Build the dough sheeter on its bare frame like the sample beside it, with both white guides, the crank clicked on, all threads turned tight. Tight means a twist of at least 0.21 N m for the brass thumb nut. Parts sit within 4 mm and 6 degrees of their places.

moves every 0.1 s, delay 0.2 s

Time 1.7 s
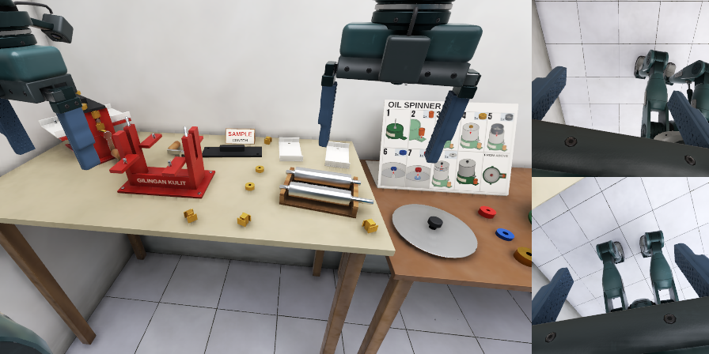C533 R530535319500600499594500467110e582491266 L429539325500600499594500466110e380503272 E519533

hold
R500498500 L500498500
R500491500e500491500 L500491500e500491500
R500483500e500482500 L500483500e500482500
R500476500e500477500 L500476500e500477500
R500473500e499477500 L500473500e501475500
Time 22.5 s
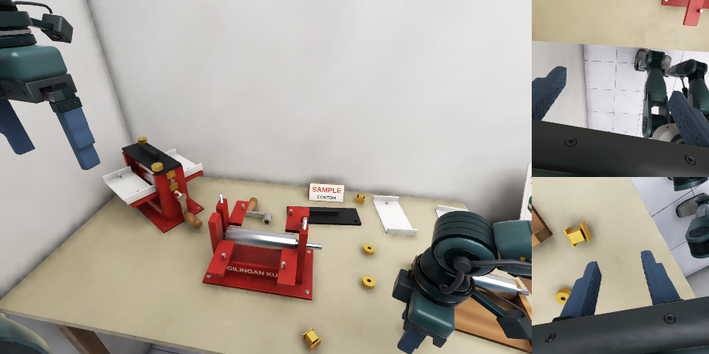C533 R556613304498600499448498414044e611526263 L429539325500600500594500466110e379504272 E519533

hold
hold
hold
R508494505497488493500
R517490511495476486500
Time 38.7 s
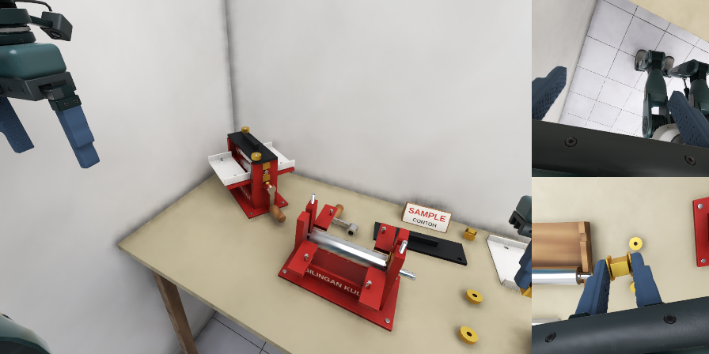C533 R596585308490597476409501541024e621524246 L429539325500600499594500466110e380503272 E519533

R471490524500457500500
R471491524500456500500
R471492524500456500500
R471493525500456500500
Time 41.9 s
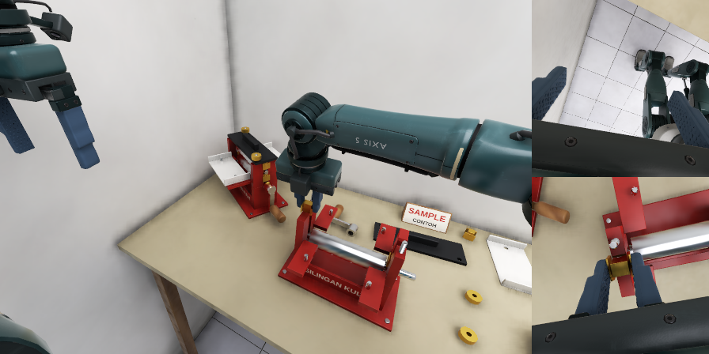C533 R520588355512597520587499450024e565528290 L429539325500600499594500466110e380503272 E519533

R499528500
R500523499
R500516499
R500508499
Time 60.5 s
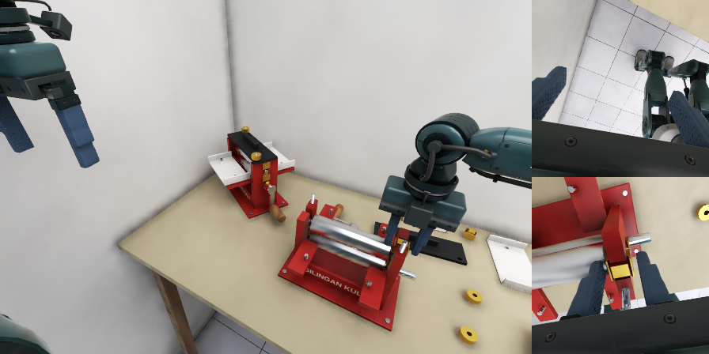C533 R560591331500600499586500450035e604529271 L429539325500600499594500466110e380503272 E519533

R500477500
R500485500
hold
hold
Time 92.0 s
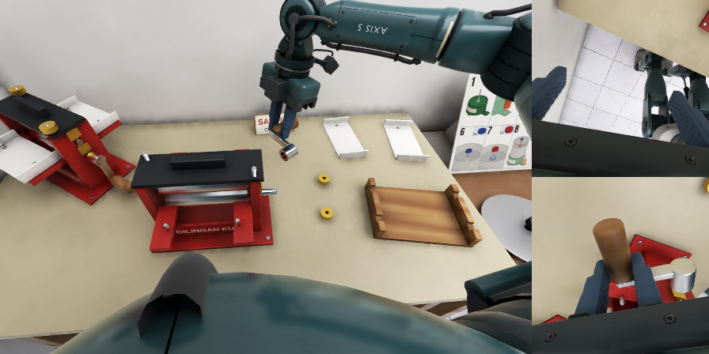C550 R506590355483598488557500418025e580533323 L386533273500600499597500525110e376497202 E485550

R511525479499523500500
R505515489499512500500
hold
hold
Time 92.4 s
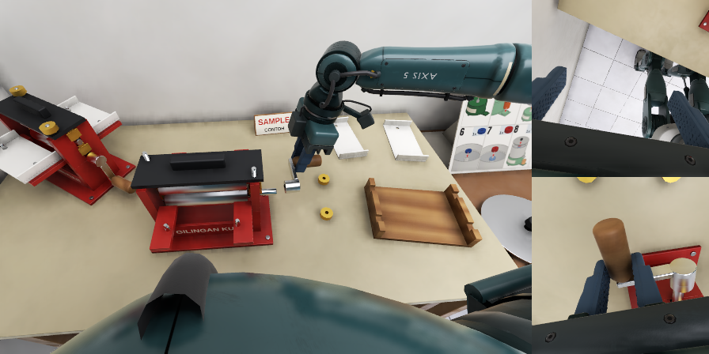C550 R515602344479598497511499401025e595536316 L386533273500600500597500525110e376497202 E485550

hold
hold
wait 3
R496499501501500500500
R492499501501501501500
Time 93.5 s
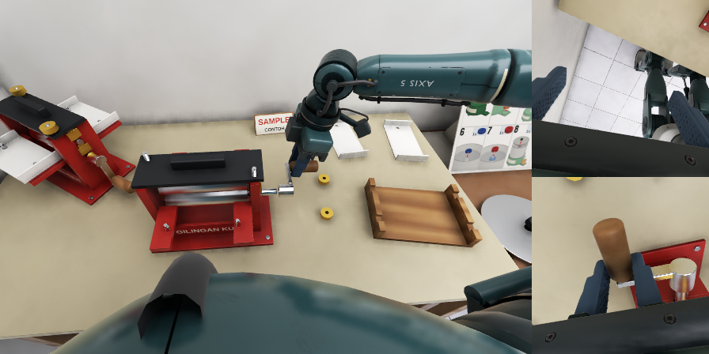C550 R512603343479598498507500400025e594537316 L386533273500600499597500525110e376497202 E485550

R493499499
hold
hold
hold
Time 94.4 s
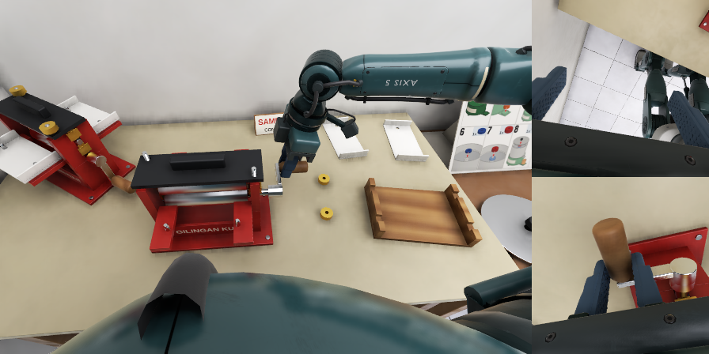C550 R507603343479598498507499400025e589537319 L386533273500600500597500525110e376497202 E485550

R484499499500502501500
R480499498500503502500
R476499497501503503500
R476499497
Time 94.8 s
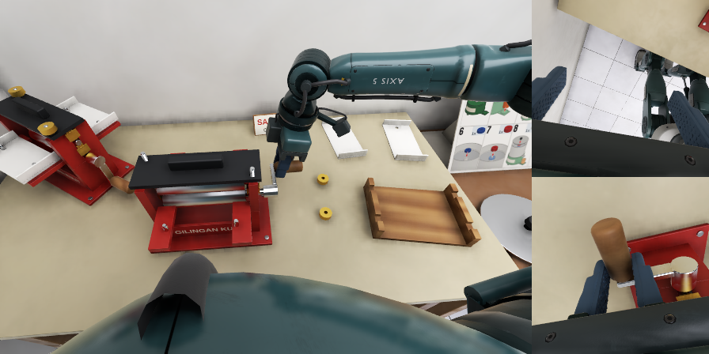C550 R504603343482598498506499400025e585537321 L386532273500600499597500525110e375497202 E485550

hold
hold
R487501497495500506500
R496506497487499506500
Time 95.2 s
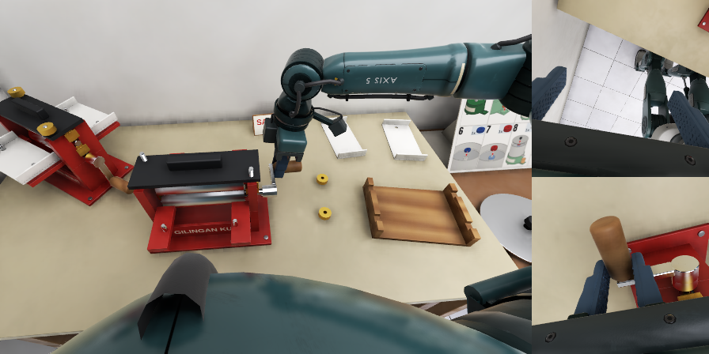C550 R503603343484599498505499400025e582536322 L386532273500600500597500525110e375497202 E485550

R499513495474500504500
R501518492463501501500
R502519488458501499500
R504517487460501498500
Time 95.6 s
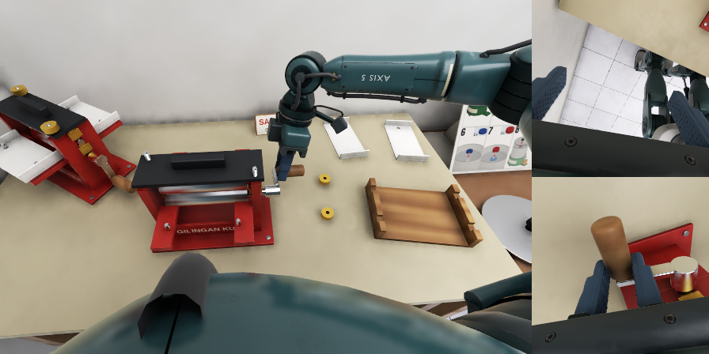C550 R505607342483594472507473404025e582540322 L386533273500600500597500525110e376497202 E485550

R503511491475501499500
hold
hold
hold
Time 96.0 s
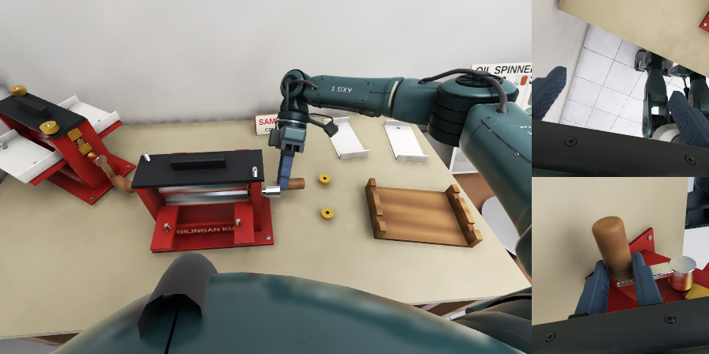C550 R506612338483572432506432427025e568551325 L386533273500600500597500525110e376497202 E485550

hold
R501504500513502503510
R500506500526505507504
R501508496531506511500e553486484
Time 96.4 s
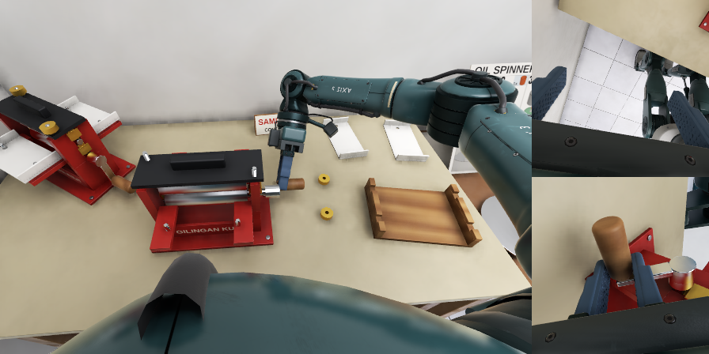C550 R506612338483573433506433426025e568551325 L386533273500600500597500525110e376497202 E485550

R501508492530505513500
R501509487527503513500
R501509482524501511500
R501505477519500507500
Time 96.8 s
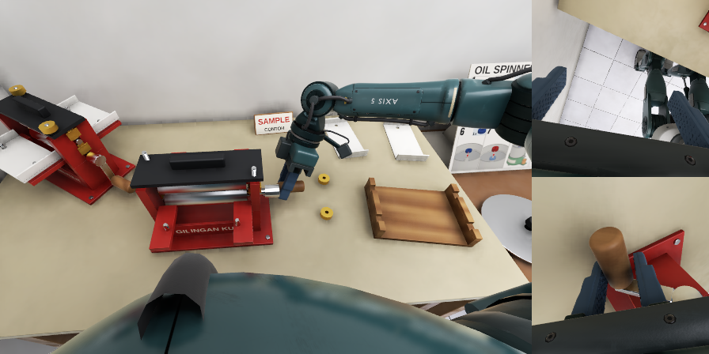C550 R506615336466590472506472404029e587546319 L386533273500600499597500525110e376497202 E485550

R501502479515500504500
R500501487508500502500
hold
R500500499500500500500
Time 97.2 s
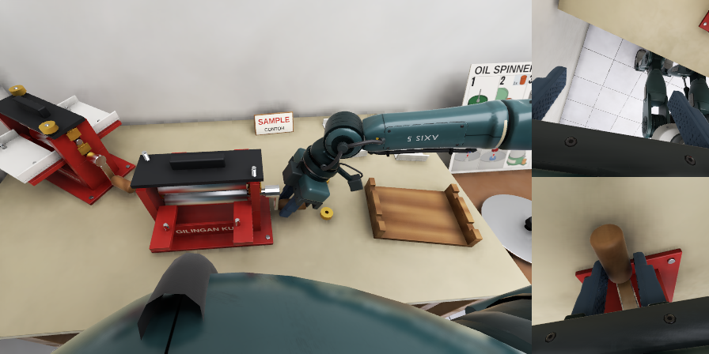C550 R506618328458591496507499400029e599546312 L386533273500600499597500525110e376497202 E485550

hold
hold
R500500500500500500513
hold
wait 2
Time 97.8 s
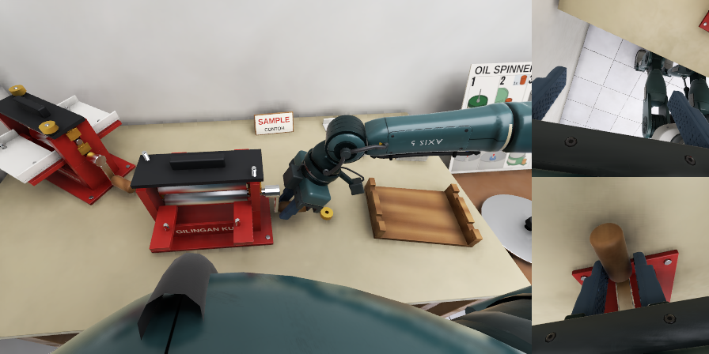C550 R506618327458591497507500400029e600546311 L386533273500600499597500525110e376497202 E485550

R502498500
R507485500
R515472504500499498500
R526472517501494491500
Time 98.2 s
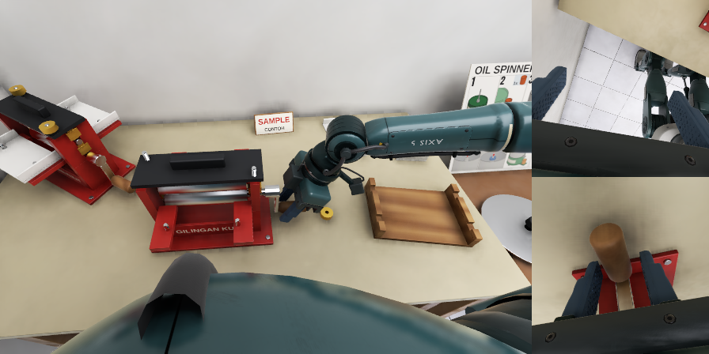C550 R506617327458591497507500400042e600546311 L386533273500600500597500525110e376497202 E485550

R536481531503488484500e499481503
R542493543505483477500e487484512
R544503549506481474500e481489516
R538505543505485479500e484492513
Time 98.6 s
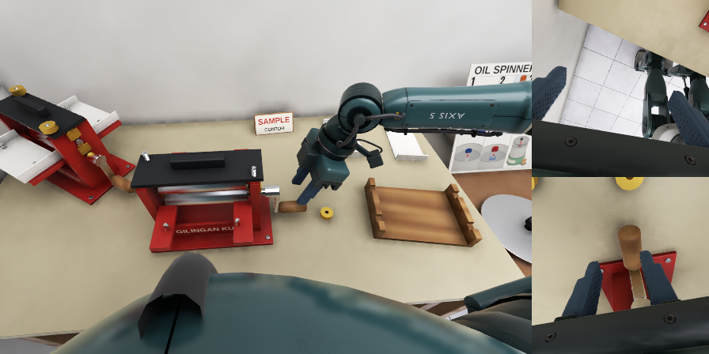C550 R517607334469595496515501401042e603540309 L386533273500600500597500525110e376497202 E485550

R529503531504490486500
R516501517503495493500
hold
hold
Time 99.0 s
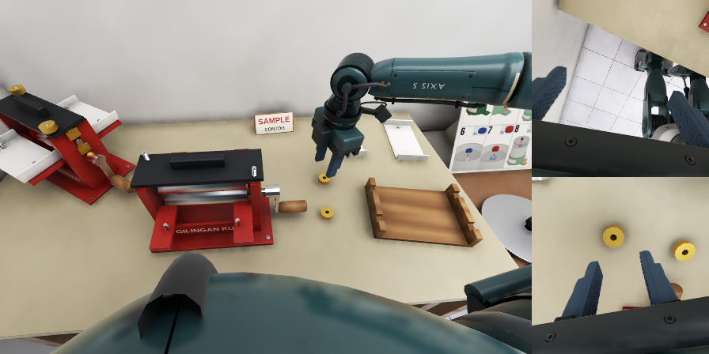C550 R532608351498600499537500407042e597536314 L386532273500600500597500525110e376497202 E485550

hold
R500500500
R500503500500498500504
R500519500500490500500
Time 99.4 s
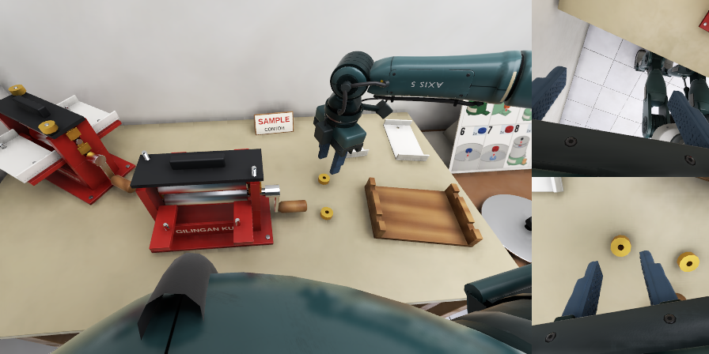C550 R534608352500600500538500407042e597536314 L386532273500600500597500525110e376497202 E485550

R500535500500482499500
R500536500500486500500
R500527500
R499515500501499500500
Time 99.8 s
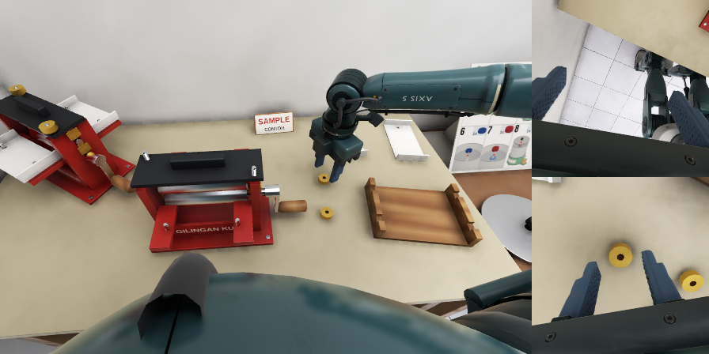C550 R534618352501600500553500415046e596539315 L386532273500600499597500525110e376497202 E485550

hold
R500500500
hold
hold
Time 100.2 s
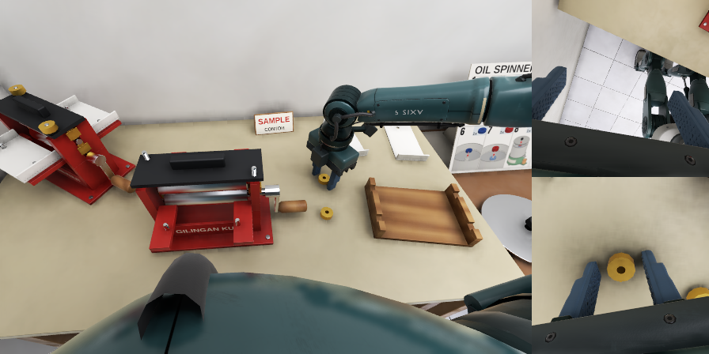C550 R533623352500600501555500416046e594542316 L386532273500600500597500525110e376497202 E485550

hold
R500500500500500500460
R500500500500500500460
R500500500500500500460
R500500500500500500463
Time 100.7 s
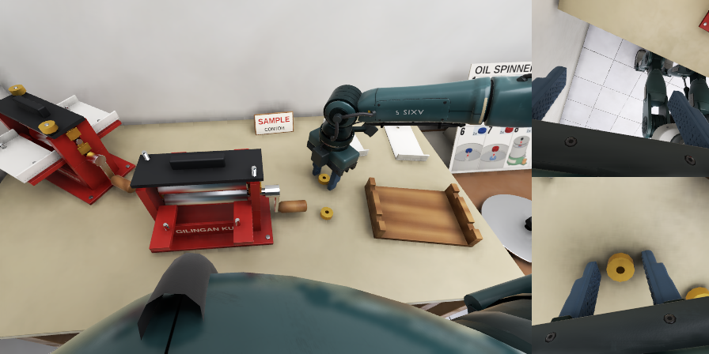C550 R534623352500600501554500416041e595542315 L386532273500600500597500525110e376497202 E485550

hold
hold
R498490500500499500500
R495473499500497500500
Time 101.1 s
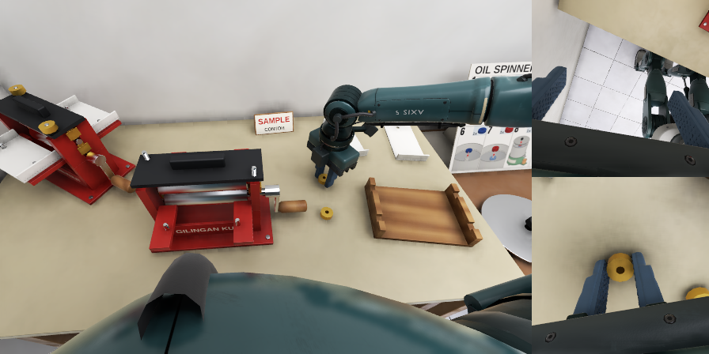C550 R534623352500600501554500416026e595542315 L386532273500600500597500525110e376497202 E485550

R483461498500491500500
R466457496499484500500
R453459494499479500500
R448462493500475500500e462481519
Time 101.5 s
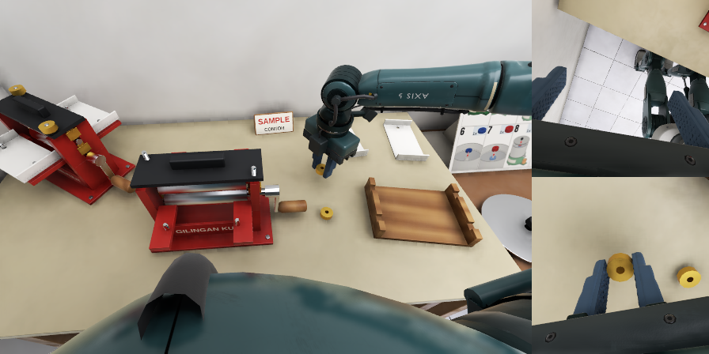C550 R529611352500600501562501421026e594538316 L386532273500600500597500525110e376497202 E485550

R446465493500473500500e458481518
R446466494500471499500e455486516
R445467493500470500500e453486513
R445467493500469500500e451487510
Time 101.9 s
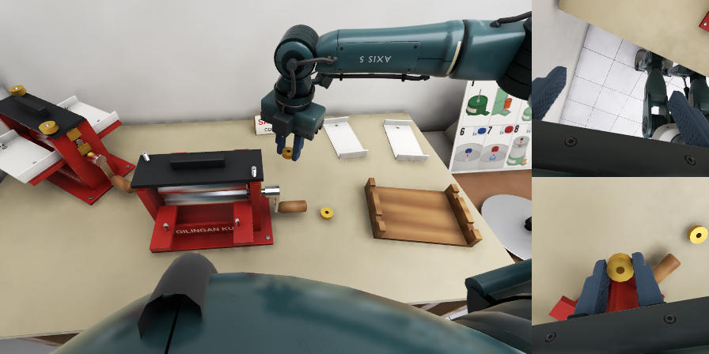C550 R507596349500600500586500449026e580531323 L386533273500600499597500525110e376497202 E485550

R445468491500469500500e451486506
R444470489500469500500
R444471486500470500500
R443473483500471500500
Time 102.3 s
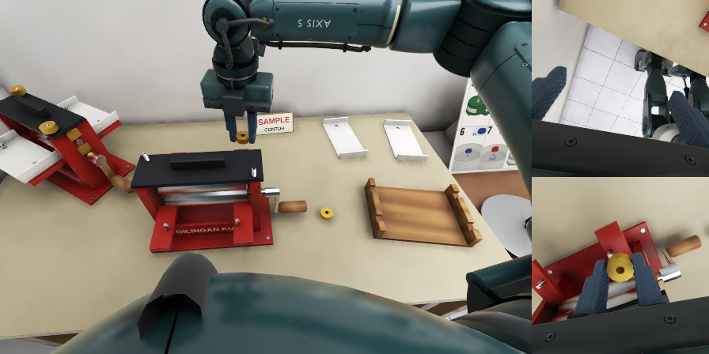C550 R483582346501600500600499493026e559526328 L386533273500600499597500525110e376497202 E485550

R444477480501473500500
R444482475501475500500
R451487474500480500500
R463493478500486500500
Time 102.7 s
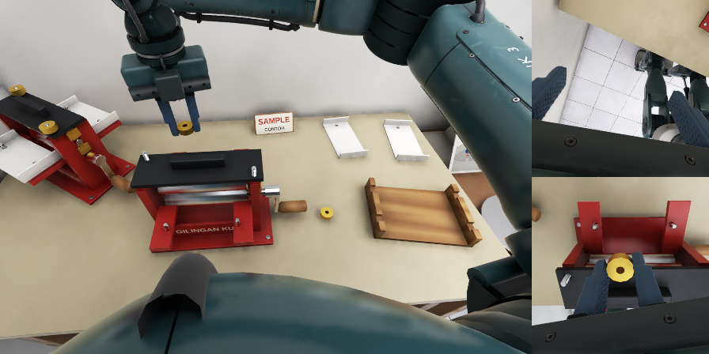C550 R459571338501600501594499533026e536521326 L386533273500600499597500525110e376497202 E485550

R477497486500492501500
R490499493
hold
hold
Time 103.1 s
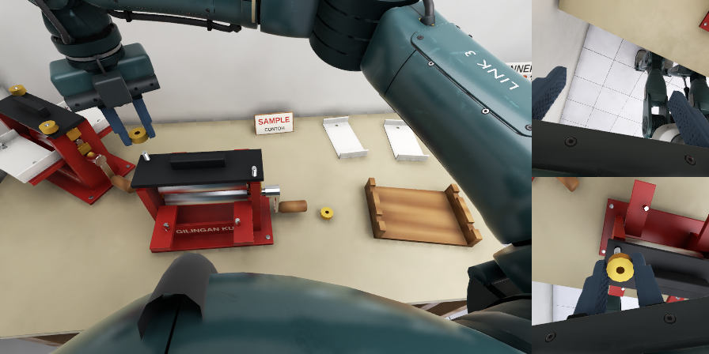C550 R445569330500600501586499550026e521519321 L386533273500600499597500525110e376497202 E485550

hold
R501508500
R501514500
R500513500499500500500
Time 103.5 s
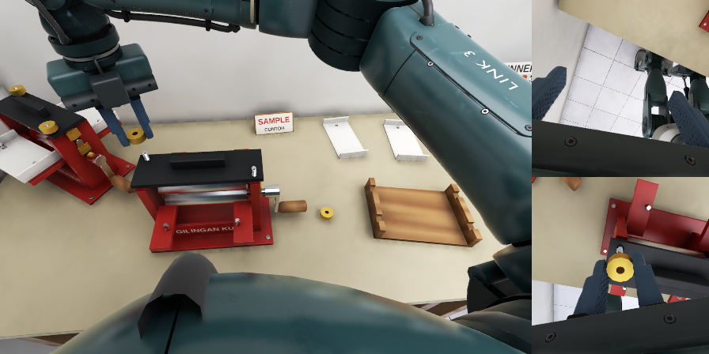C550 R445569330500600501586500550026e520519321 L386533273500600499597500525110e376497202 E485550

R500509500
R500509499
R500510499
R500507500
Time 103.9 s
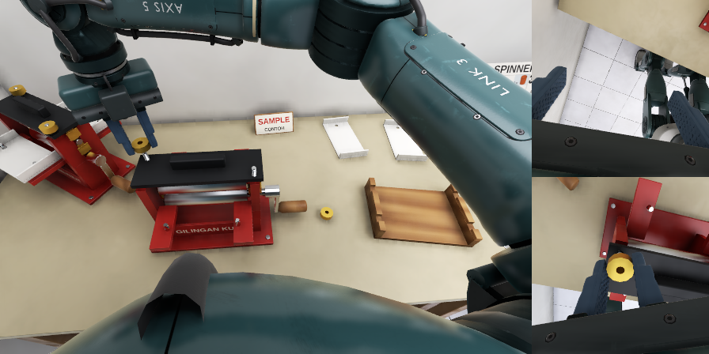C550 R445574330500600500586500550026e521522321 L386533273500600500597500525110e376497202 E485550

hold
hold
hold
R501504500
R501507500500504500500
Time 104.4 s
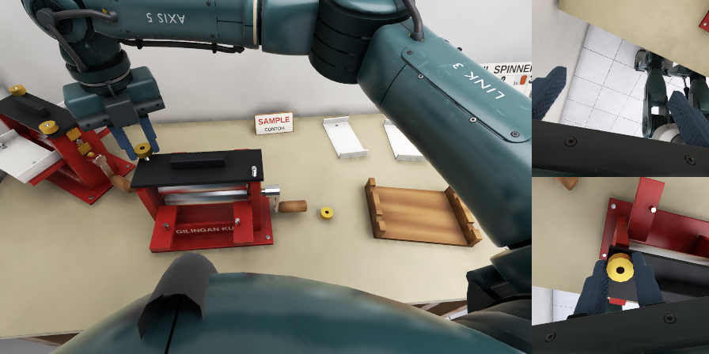C550 R445576329500600500586500550026e521524322 L386533273500600500597500525110e376497202 E485550

R500506501501525500500
R501502501501547500500
R501502501501559501500
R501502501500561501500
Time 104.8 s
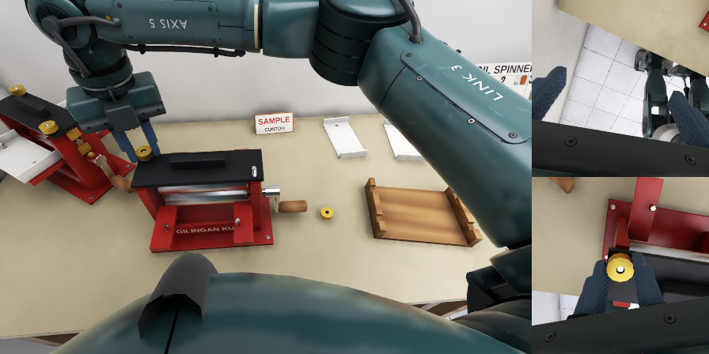C550 R445578329499600500593501538026e521524322 L386533273500600500597500525110e376497202 E485550

R501502501500562501500
R500502501500562501500e500494499
R500502501501562501500
R500502501501558501500
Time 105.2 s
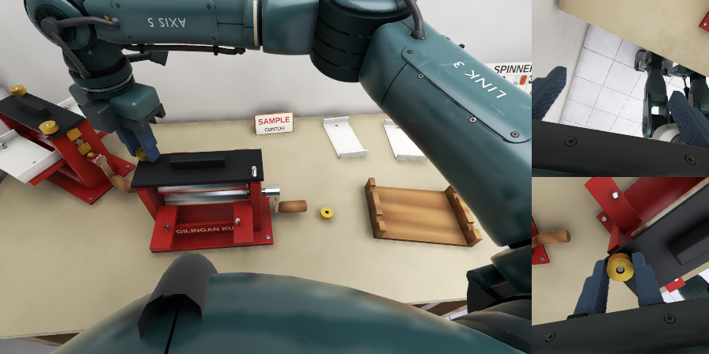C550 R445578329500600501589500454026e521523322 L386533273500600500597500525110e376497202 E485550

R500502501501537501500
R500502501501515501500
hold
hold
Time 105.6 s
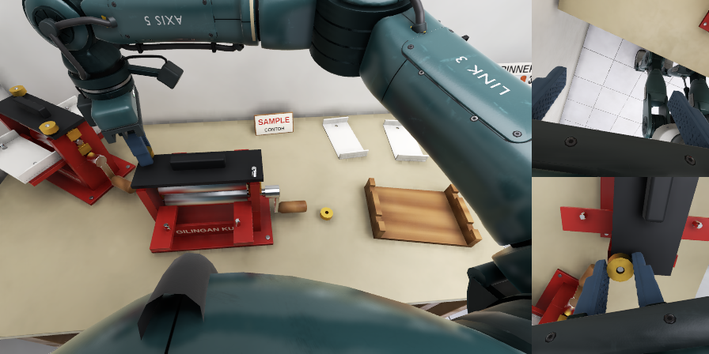C550 R445578329501600500534500406026e520521321 L386533273500600500597500525110e376497202 E485550

R500502501501500500512
hold
hold
hold
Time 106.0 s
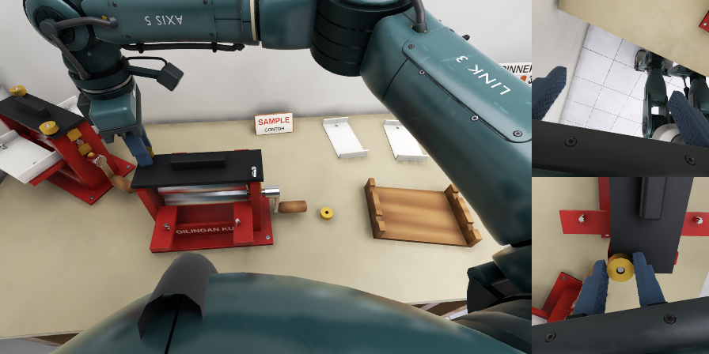C550 R445578329501600501531500405032e520521321 L386533273500600500597500525110e376497202 E485550

R501500501
R504499507
R506498511
R498498507
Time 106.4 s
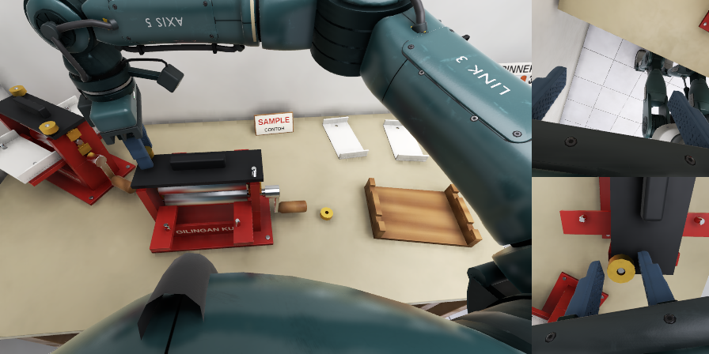C550 R445579330500600501531501405038e520521321 L386533273500600500597500525110e376497202 E485550

R488499502
R480500501
R479500505
R483500514
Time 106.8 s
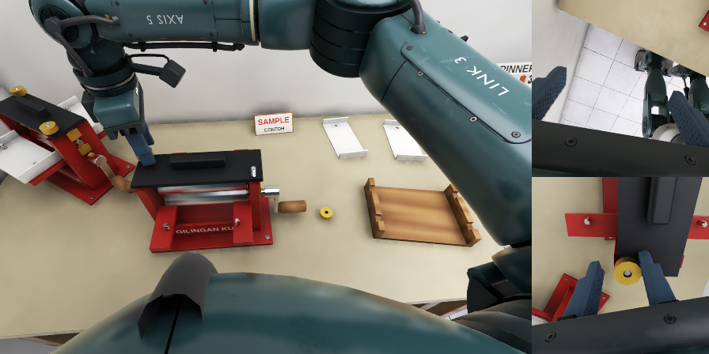C550 R445578331501600500532500405040e519521321 L386533273500600500597500525110e376497202 E485550

R491500523
R503500524
R512500519
R519500515
